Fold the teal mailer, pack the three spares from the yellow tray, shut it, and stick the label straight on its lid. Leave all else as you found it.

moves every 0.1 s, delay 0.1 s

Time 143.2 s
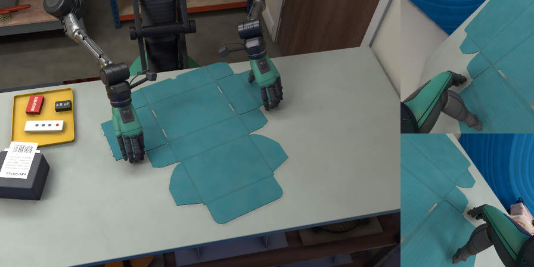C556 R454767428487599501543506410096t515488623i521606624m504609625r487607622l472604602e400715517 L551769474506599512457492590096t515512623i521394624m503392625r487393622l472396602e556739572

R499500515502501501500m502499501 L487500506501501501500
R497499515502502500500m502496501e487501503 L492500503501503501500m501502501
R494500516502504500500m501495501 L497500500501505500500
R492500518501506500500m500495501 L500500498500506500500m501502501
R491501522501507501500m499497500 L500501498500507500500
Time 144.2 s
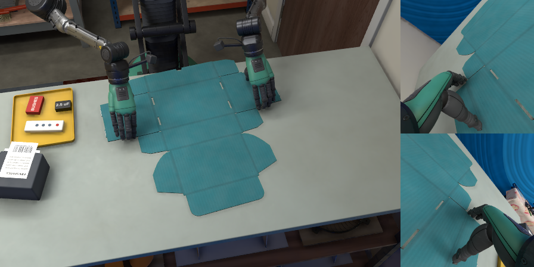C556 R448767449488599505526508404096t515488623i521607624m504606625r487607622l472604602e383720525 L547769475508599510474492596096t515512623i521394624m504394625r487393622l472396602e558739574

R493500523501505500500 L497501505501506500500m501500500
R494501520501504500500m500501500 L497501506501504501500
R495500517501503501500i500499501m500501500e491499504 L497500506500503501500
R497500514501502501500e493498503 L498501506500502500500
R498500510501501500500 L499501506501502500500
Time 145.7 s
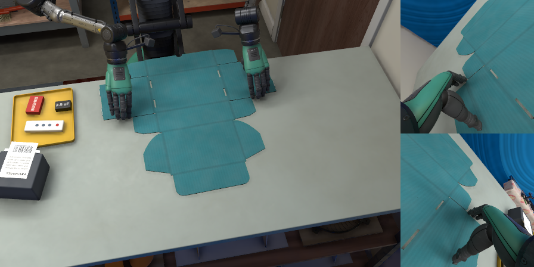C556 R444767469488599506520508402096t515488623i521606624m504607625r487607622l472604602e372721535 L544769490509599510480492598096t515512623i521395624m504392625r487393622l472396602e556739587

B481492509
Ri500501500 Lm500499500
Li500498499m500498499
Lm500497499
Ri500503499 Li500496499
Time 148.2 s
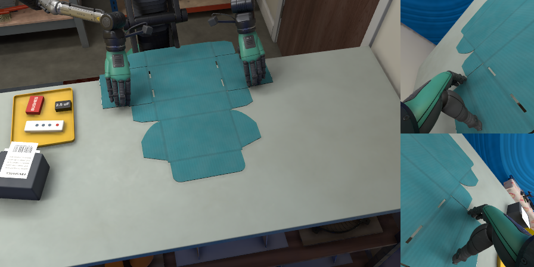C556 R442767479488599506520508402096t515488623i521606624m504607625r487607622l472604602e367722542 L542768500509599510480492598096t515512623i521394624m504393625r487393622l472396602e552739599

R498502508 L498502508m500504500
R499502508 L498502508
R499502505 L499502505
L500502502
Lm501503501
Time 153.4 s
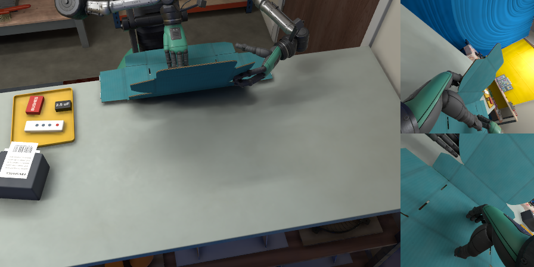C556 R488767508500600499519499402079t515499625i521594626m504593625r488595622l472595607e399733541 L532740482401503510509483598096t515512623i521393624m504394626r487393622l472396602e542731575

Ri500500499 L495497525487511491500
Ri500499501 L494499526486509491500i501503501
Rm500504502 L494502527485507492500m500501499
Rm500504502 L493505527484504492500i500503501
L492508527483503492500i500503501m500502500
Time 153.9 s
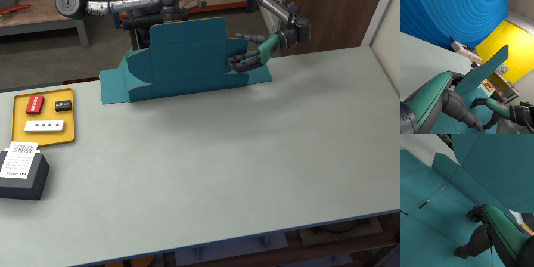C556 R488767508500600500519500402080t515499625i521595626m504594625r488595622l472595607e399733541 L530739496405522523524504597096t515512623i523392623m504393625r487393622l472396602e543735581

L492511526483502492500
Rm500505501 L492513526484501492500i500503501
L492516525484500493500i499502501
L492517523484499494500i499502501
Rm501505501 L494512516490500496500
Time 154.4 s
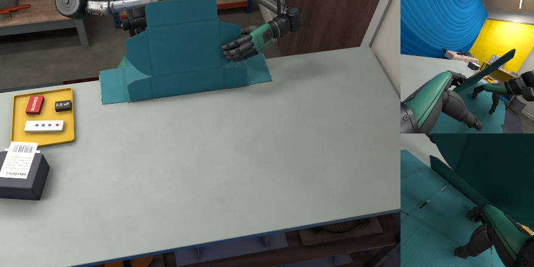C556 R488767508500600500519500402080t515499625i521595626m504594625r488595622l472595607e399733541 L527745509410541514528529592096t515512623i522394624m504393625r487393622l472396602e539746596

L498504505498500498500
L503494489507499501500
L507487476514498503500
L510482469518498503500i499500500
L511482467518497503500
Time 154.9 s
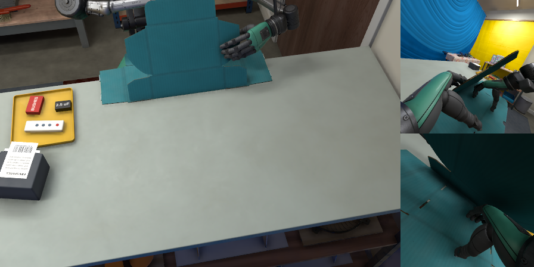C556 R488767508500600500519500402080t515499625i521595626m504594625r488595622l472595607e399733541 L526745509411543513527528592096t515512623i521396625m504394625r487393622l472396602e539746596

L511486465517494501500i499500500
Rm500505501 L510491462516491500500m500499500
L510497459515488499500i500499500
L510504458513486499500
L511512457511485499500
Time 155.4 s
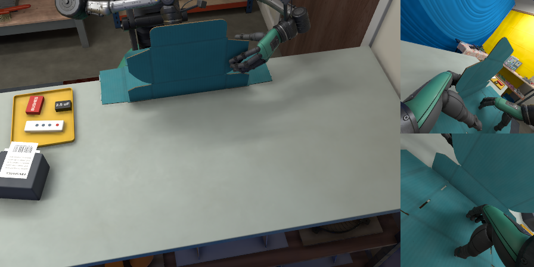C556 R488767508500600500519500402080t515499625i521595626m504594625r488595622l472595607e399733541 L531739491408537515516500599096t515512623i521395624m504394625r487393622l472396602e544735582

L514519460509485498500
L526518477507486494500
L539513497505489489500
L547507512504492485500
L544504517504494484500
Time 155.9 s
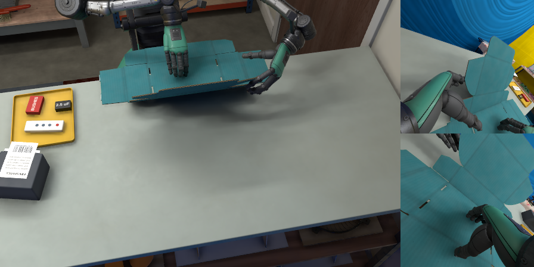C556 R488767508500600500519500402080t515499625i521595626m504594625r488595622l472595607e399733541 L542746477410544500492485598096t515512623i521396625m504393625r487393622l472396602e547728576

L528502512503496489500
L511502504
L501501499
hold
Rm500504500
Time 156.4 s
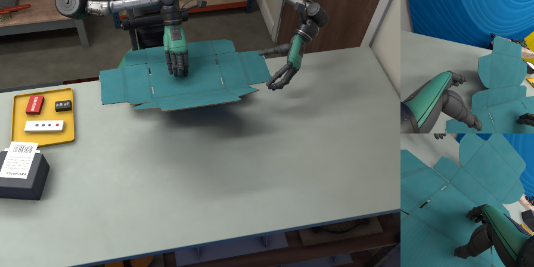C556 R488767508500600500519500402080t515499625i521595626m504595625r488595622l472595607e399733541 L554748481418557496484483597096t515512623i521396625m504393625r487393622l472396602e552727580

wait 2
L500501498
Ri499500499
Ri499499499
Rm500503501
hold
R498504497502495500500t500504499i500494500m500495501r500495500l500496502 L493501506498502498500t500495501i500506501m500506500r500506500l500504502
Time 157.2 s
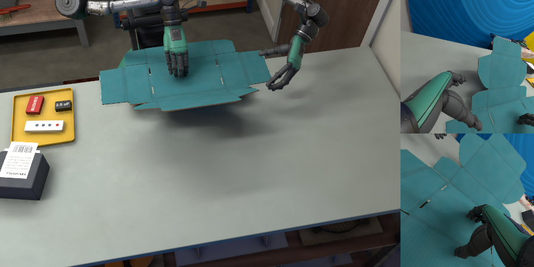C556 R488767508500600500519500402080t515499625i521594625m504595625r488595622l472595607e399733541 L554748481418557496484483597096t515512623i521396625m504393625r487393622l472396602e552727580

R497503493503488500500t500510500i500493501r500490500 L480503517493504493500t500489502i500511501m500511500r500511500l500508504
R495501491503482501500i500493501m500494501r500495500 L469504527490506489500t500488501i501511500m500512500r500512500l500508504
R495500491503480501500t500505500i501495500m500495501r500495500l500496501 L464503531488507488500t500487500m500512500r500512500
R495500490503480501500t500502500i501498500m500499500l500495501e482488493 L463503531488508488500t500490500i500507499m500512500r500512500l501506503
R496499490503480500500t500514499i500492500m500496500 L463504531488508489500t500489500i500511500m500512500r500512500l501509503
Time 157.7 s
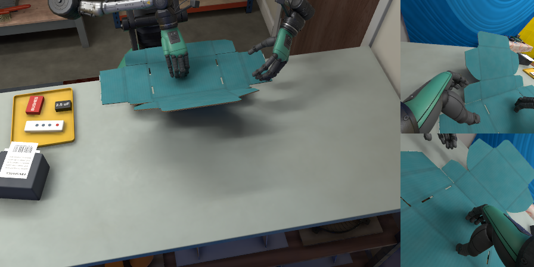C556 R487767505499600501539502408063t515508625i520586626m504587625r488588622l472591609e393731539 L544749490425566494489497599077t515499625i521408626m504406625r488406622l472404606e549738593

R495497489502480500500t501528496i500485499m500493499 L464504531488508489500t500498500i500501500m499500500r500505500
R495496490501480500500t500498500i500501500m500499500 L464504532488508489500t500489500i500504500m500501500r500503500l500508501
R496495490501480499500 L463504532488508489500t500500499i500502500m500503500r500502500l500502500
R496496491501480499500 L463504532489508489500t500497500r500504500l500504500
R496496490501480500500i500503500 L463505532489508489500t500499500i500505500m500505500l500503500
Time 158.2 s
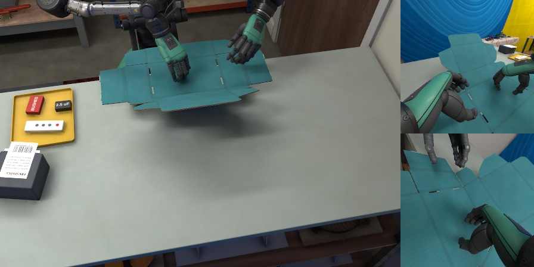C556 R485766500498600504569504428051t515516624i521581626m504583625r488585622l472587609e386725536 L527752506439578486504520598056t515487625i521416625m504415625r488417622l473415609e543748614

R496496490501480500500 L463505533488507488500t500489500i500505500m500502500
R497496490501480500500 L463505533488507489500t501475496i500512499m500505499
R496496490501481500500 L464505534488508489500t500497500i500502500m500502500
R496496490501481500500 L464506534489508489500t500508500i500498500m500501500
R496496491501480500500 L463507534489508489500
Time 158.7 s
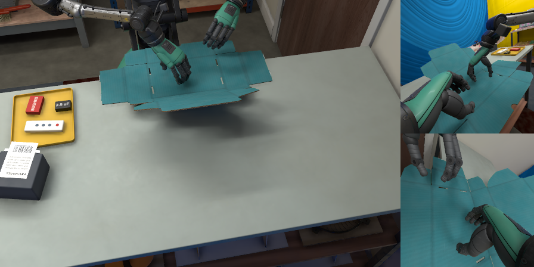C556 R483764495496600504590505456060t515509625i521584626m504584625r488585622l472587609e384721534 L509754523454585475522538590032t516471623i521426625m504422625r488420622l473418609e535749636

R496496491501480500500 L463507533488507489500i500497500
R496496491501480500500 L465509532487508489500e483485543
R497497490501480500500 L472515525486508492500e492482536
R497499491501480500500 L484524514485508498500e508482523
R497504491501483500500 L495532501485508502500e520488507
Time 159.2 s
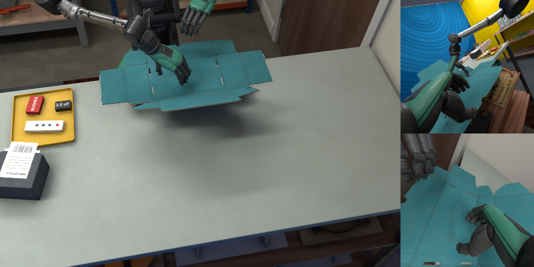C556 R481762490495600505599505490060t515509625i521584626m504584625r488585622l472587609e387717531 L493759539467586460541551575049t515486624i521421625m504421625r488420622l473418609e528743658

R498512494501487500500 L504535491486507504500e516499492
R499517496501492500500 L506528479489505503500e507511479
R499518498500496500500 L504513469
R499515500 L500495471
L500479483501498499500
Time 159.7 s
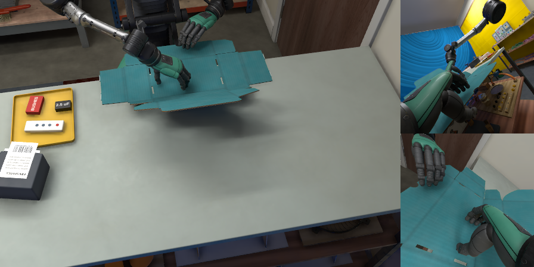C556 R480767487495600505599504511059t515509625i521584625m504583624r488585622l472587609e393718530 L492773532459575448545566560050t515486624i521421625m504421625r488420622l473418609e534743653

L499472492504496497500i500499500m500499500r500499500l500499500
Rm500503502 L500471490508493496500t498497500
Ri500501500 L501474486511490495500
R497511500 L503478483512487495500t498494501
Ri500502500m501505502 L505482480512486496500t498494501i500499500m500499500r500499500l500499500
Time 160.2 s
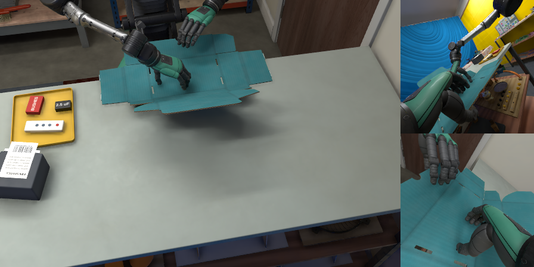C556 R480767487497600504599502511058t515509625i521583625m504582624r488585622l472587609e392718530 L492761526467581452543558569055t516491624i521420625m504420625r488419622l473417609e535746646

L507484478511485497500
Rm501505502 L508487477511484498500i500498500m500498500r500498500l500498500
Ri500502501 L508489476510483499500t500494500l500499500e481511465
Rm500506503 L509492474509483500500i500498500m500498500r500498500l500499500e492507464
L510494472508483501500l500499500e498504463
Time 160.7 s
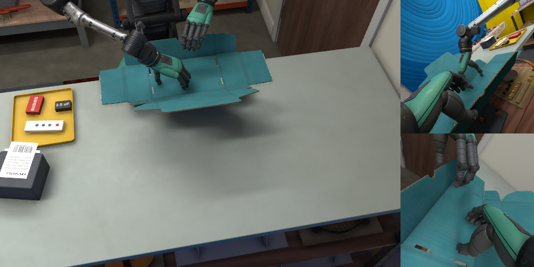C556 R480767487497600504599502511059t515509625i521584625m504583624r488585622l472587609e392718531 L495755517481591462526541587058t515491625i521418625m504419625r488418622l472415609e521754632

Rm500506503 L511498470507483503500t499493499i500498500m500498500r500498500l500498500e502502464
L512503469506483504500r500499500e507500466
L512508469506484504500m500498500r500499500e510498469
L512512471506485504500i500499500m500499500e509496473
Rm500507503 L510512477504488503500t500491500e506496480
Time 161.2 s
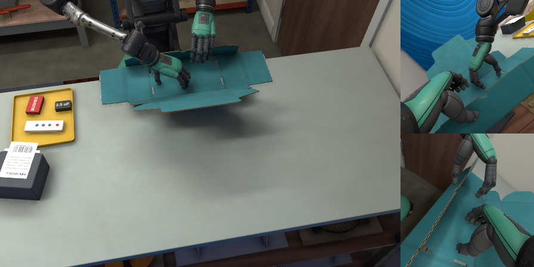C556 R480767487497600504599502511060t515509625i521584626m504583625r488585622l472587609e392718531 L499756503486595470499530595063t515494624i521416625m504416625r487416622l472413609e523755614

Ri500501499m500507502 L506508487t500490500
L504504494t500488500
Ri500500499 L503505495500499500500t500486500
Ri500499500 L503500503496498500500t500485500
Rm501507503 L501492519490496500500t500483500
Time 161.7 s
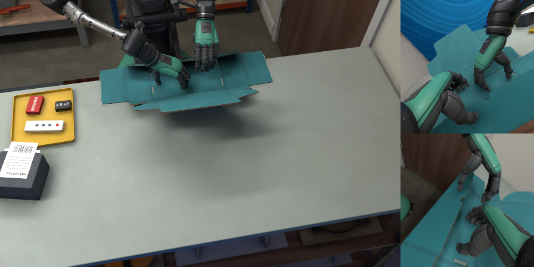C556 R480767487497600503599502511061t515509625i521585625m503584625r488585622l472587609e392718531 L501758498487595473488525596066t515497624i521416625m504416625r487416622l472413609e524754609

L503490534485496500500t500483500
Rm501508503 L506496543485497499500
L515506542488499498500t499495499
L526513534492499499500t499500500
Rm500508503 L537514524495498500500t499503500
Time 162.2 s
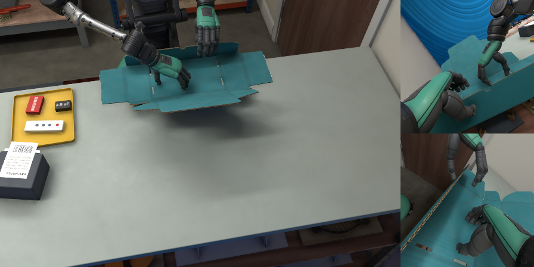C556 R480767487497600503599502511060t515509625i521584625m504584625r488585622l472587609e392718531 L504756513489588454484544588049t516480624i521416625m504416625r487416622l472413609e525753635

L544511516497497500500t499506500
L547508512498497500500t500509500
Rm500509503 L548506511498497500500t500508500
L538505508499497500500
L520502503
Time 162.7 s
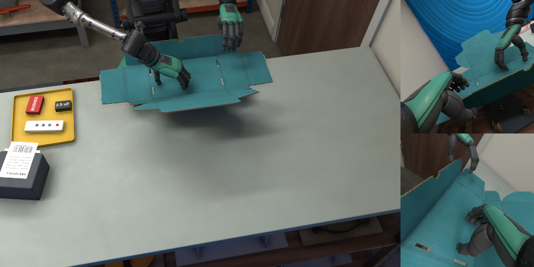C556 R480767487497600503599502511060t515509625i521584625m504584625r488585622l472587609e392718531 L526761522491585448480550585057t515488624i521416625m504416625r487416622l472413609e536743651

hold
Rm501510503
L500501499
L504498489502500502500
L509492470504499504500
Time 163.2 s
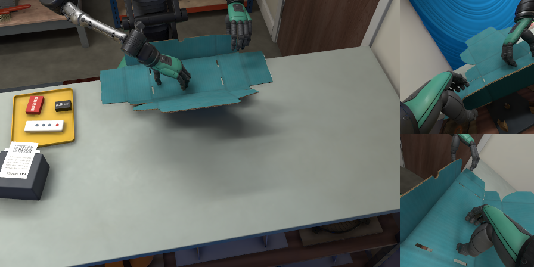C556 R480767487497600503599502511060t515509625i521584625m504584625r488585622l472587609e392718531 L531762523492585448479550584059t515490624i521416625m504416625r487416622l472413609e538741653

Rm500510503 L508489456508498507500
L499491454513496508500
L487494461516496508500
Rm500511503 L477497471518496507500
L470501482519498505500t501497501
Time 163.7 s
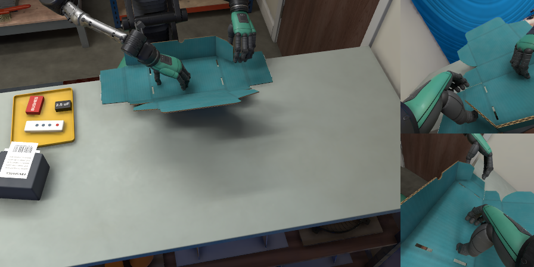C556 R480767487497600503599502511060t515509625i521584625m504584625r488585622l472587609e392718531 L530758506484591462470532590062t514493624i521416625m504416625r487416622l472413609e544747626

L466505491520501502500
L463510502519504500500
Rm500511503 L463514513519505499500t502499500
L471515516515505499500t503500500
Rm500512503 L485509510
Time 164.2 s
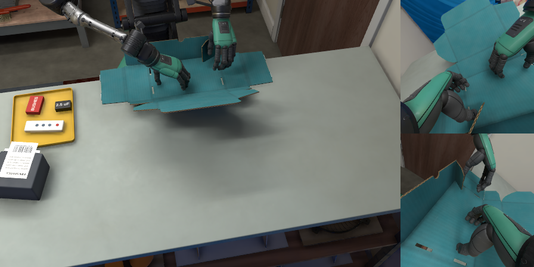C556 R480767487497600503599502511060t515509625i521584625m504584625r488585622l472587609e392718531 L512761505481598495472499596058t514489625i521416625m504416625r487416622l472413609e539748606

L496504504t502502500
Rm500512502
Lt500503500
hold
hold
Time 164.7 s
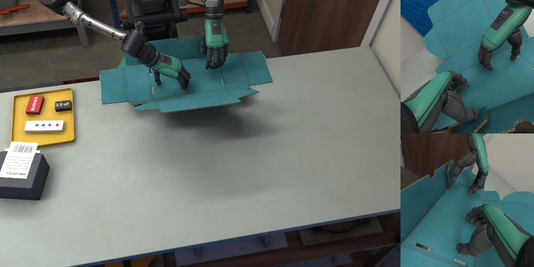C556 R480767487497600503599502511060t515509625i521584625m504584625r488585622l472587609e392718531 L508763509482598502475494597058t516489625i521416625m504416625r487416622l472413609e538749605

Lt499503499
hold
L502501499
hold
Lt499502500
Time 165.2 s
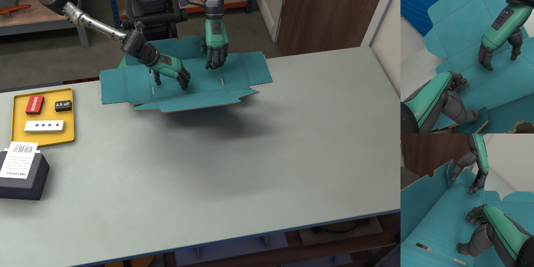C556 R480767487497600503599502511060t515509625i521584625m504584625r488585622l472587609e392718531 L509763509481598502475494597060t516491624i521416625m504416625r487416622l472413609e538749605

hold
hold
L500502500t499501501
L502501500499499500500
L515494490493497501500
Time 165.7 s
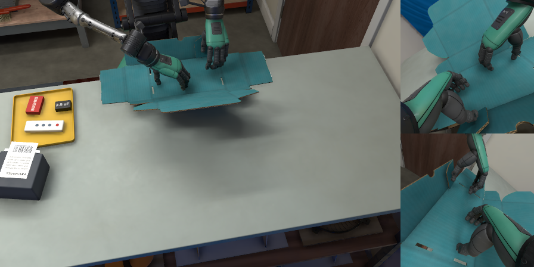C556 R480767487497600503599502511060t515509625i521584625m504584625r488585622l472587609e392718531 L509764509482598501474494597060t515491625i521416625m504416625r487416622l472413609e538749606

L531486480487495501500t499501500
L541485482483495501500
L544489489483497501500t500499500e516495525
L548496491492500501500
L553501486503503502500
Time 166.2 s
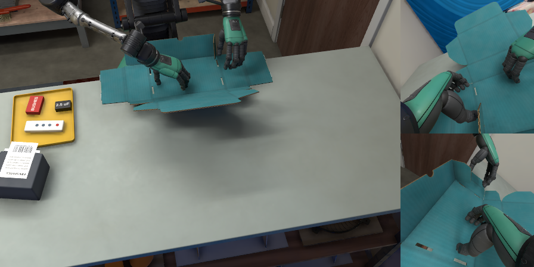C556 R480767487497600503599502511061t515509625i521584625m504585625r488585622l472587609e392718531 L525758502480595478469515594061t514492625i521416625m504416625r487416622l472413609e543748612

L555505479510506503500
L553506474513507503500
L541507463511506503500
L526508453509506502500
L507509451508506502500
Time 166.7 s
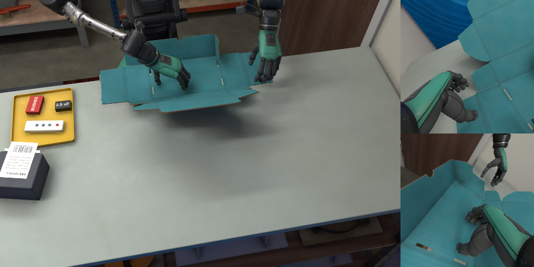C556 R480767487497600503599502511060t515509625i521584625m504584625r488585622l472587609e392718531 L549761488474596497478498598060t515491625i521416625m504416625r487416622l472413609e553738598

L493507458508507501500
L481505484507509501500
L477502512506511502500
L482500534504513503500
L488498542501515503500
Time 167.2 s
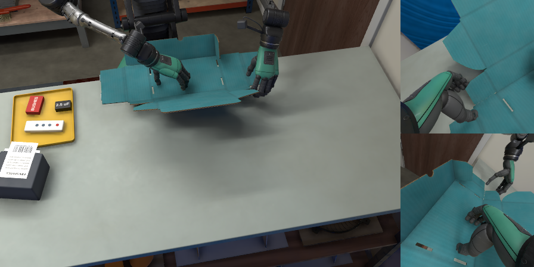C556 R480767487497600503599502511061t515509625i521584625m504585625r488585622l472587609e392718531 L543762481472595513495485599060t515491625i521416625m504416625r487416622l472413609e549730580

L490497537498517504500
L487496525495517505500
L484495512492517505500i500502500
L480496503489515505500
Rm500512503 L472499495487508503500
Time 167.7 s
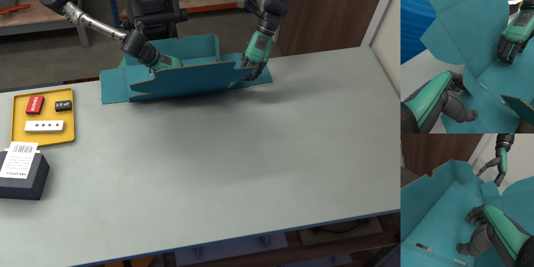C556 R480767487497600503599502511060t515509625i521584625m504584625r488585622l472587609e392718531 L536759495469594513524494597060t515491625i521416625m504416625r487416622l472413609e553735592

L466503489486499501500
L466507486490491499500
L470510484495485498500i501499500
Rm500513502 L475511482499481497500i501498500
L478512483500481497500
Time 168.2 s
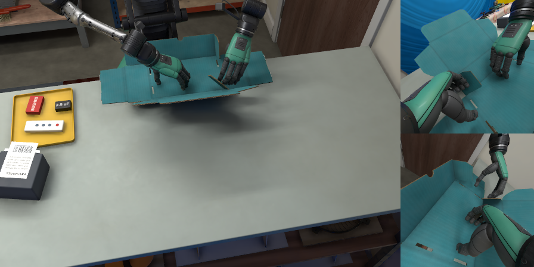C556 R480767487497600503599502511060t515509625i521584625m504584625r488585622l472587609e392718531 L521762489470595494514511598059t515491625i521417625m504416625r487416622l472413609e546742596

L486509486500488498500
L494507491500495499500i500498500
L500505494500498499500
L500502496
L499486505501499497500
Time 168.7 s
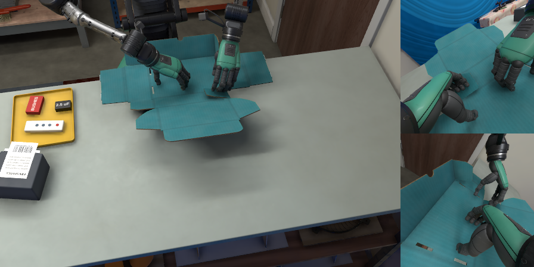C556 R480767487497600503599502511061t515509625i521584625m504585625r488585622l472587609e392718531 L515765484474596489499511599060t515491625i521415625m504417625r487416622l472413609e539745594

L497467515503499495500m500498500
Rm500512503 L494458524504499494500i500501500m500499500
L492461528504500493500
L487476535504504492500
L482490542505507492500
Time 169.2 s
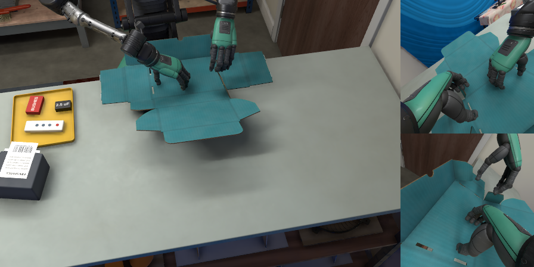C556 R480767487497600503599502511061t515509625i521584625m504585625r488585622l472587609e392718531 L513748495484598493499507600060t515491625i521416625m504415625r487416622l472413609e542743594

L479498546506509492500
L478501547506510492500
L479506544505510492500
L482513538505509493500
L490526520
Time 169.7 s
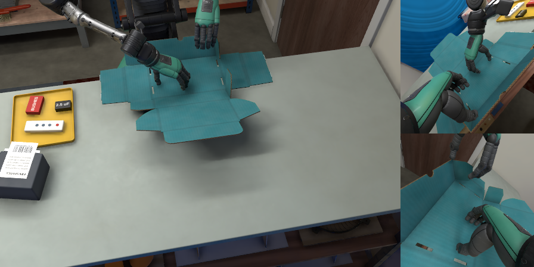C556 R480767487497600503599502511060t515509625i521584625m504585625r488585622l472587609e392718531 L503748518498600501515499599060t515491625i521416625m504415625r487416622l472413609e546744602

L498537501502502499500
L503536485
L505527477
L505520477
L504519482
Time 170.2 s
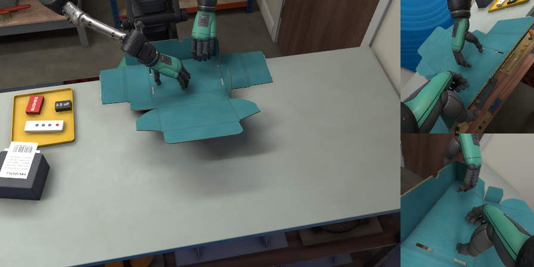C556 R480767487497600503599502511060t515509625i521584625m504584625r488585622l472587609e392718531 L502763516501600504518496598061t515492625i521416625m504415625r487416622l472413609e546745607

L503519488t500499499
R499509501501501503500 L502517492
R496498497501507501500 L501511496t500499499
R492487493501514498500 L501508499t500499500i500498500
R486483492501518496500
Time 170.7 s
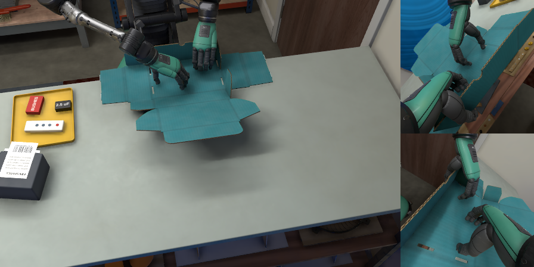C556 R479766487498600504600502505065t515509625i521584625m504593628r488585622l472587609e390718531 L503768511500600502518498598058t515491624i521419625m504417625r487416622l472413609e544746606

R479486495501519495500m500492498 Li500496501m500498501
R474492499501519494500m500489498e461499512 Li499495501
R472496500501519494500m500490498 Li499494501
R470498500501518494500 Lt500499501m500497501
R470499500502518494500 Li499493500
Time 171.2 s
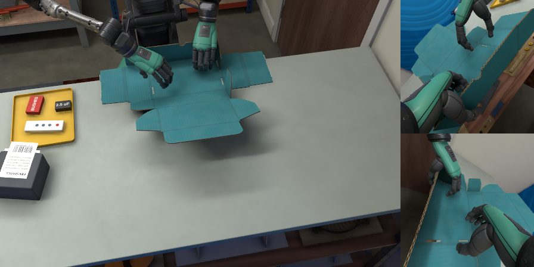C556 R467760486510599503595492471061t515509625i521584625m504585626r488585622l472587609e373718536 L503768511500600501518499598057t515490624i521419625m504417625r487416622l472413609e544746606

R470498501502518494500 Li499492500
R470498501502518494500 Lm500497501
R469499501501518494500 Li500492500
R469499502501519494500 L501508500
R471499506500519493500 Lt500501500i500493500m500496501
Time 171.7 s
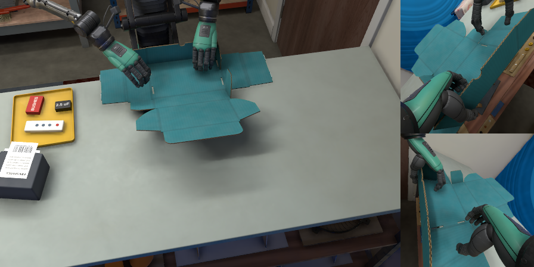C556 R452759487522598500580482442061t515509625i521584625m504585626r488585622l472587609e355716548 L503768511500600501518499598058t515490625i521416625m504417625r487416622l472413609e545746607

R474500510499518493500 Li500493500
R480501516498517493500
R485502521496517493500 Lt500500499
R487502526495517492500
R489502527494517492500 Lm500495501
